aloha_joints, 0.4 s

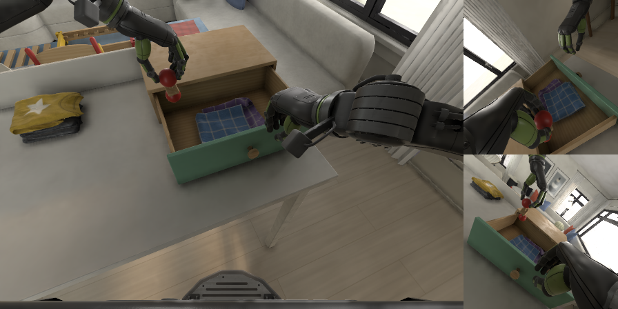R joints 72 51 -64 141 49 -78 57, 406 -93 1035, 21 11 -97, 86 46 24, 8, tips 15 35 124, 21 58 125, 4 59 125, -13 59 122, -28 61 109. L joints 103 44 -91 84 117 -66 -31, 534 147 1082, 0 0 -100, -36 93 0, 32, tips 15 -23 124, 21 -70 125, 4 -70 125, -13 -64 122, -27 -67 109. Torso joints 418. Base. Head 0 54. Camera 97 0 1378, 59 0 -81, 0 -100 0
[1.799, 0.763, -1.590, 1.465, 2.036, -1.160, -0.537, 0.33, 0.015, -0.023, 0.124, 0.021, -0.070, 0.125, 0.004, -0.070, 0.125, -0.013, -0.064, 0.122, -0.027, -0.067, 0.109, 1.252, 0.896, -1.116, 2.453, 0.853, -1.358, 0.997, 0.09, 0.015, 0.035, 0.124, 0.021, 0.058, 0.125, 0.004, 0.059, 0.125, -0.013, 0.059, 0.122, -0.028, 0.061, 0.109, 0.418, 0.000, 0.000, 0.000, 0.000, 0.942]

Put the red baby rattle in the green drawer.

[1.750, 0.763, -1.642, 1.493, 2.010, -1.068, -0.549, 0.18, 0.016, -0.042, 0.120, 0.020, -0.059, 0.123, 0.005, -0.064, 0.123, -0.013, -0.065, 0.122, -0.027, -0.067, 0.109, 1.253, 0.897, -1.115, 2.453, 0.854, -1.358, 0.997, 0.09, 0.015, 0.035, 0.125, 0.021, 0.058, 0.125, 0.004, 0.059, 0.125, -0.013, 0.058, 0.122, -0.028, 0.061, 0.109, 0.418, 0.000, 0.000, 0.000, 0.000, 0.941]
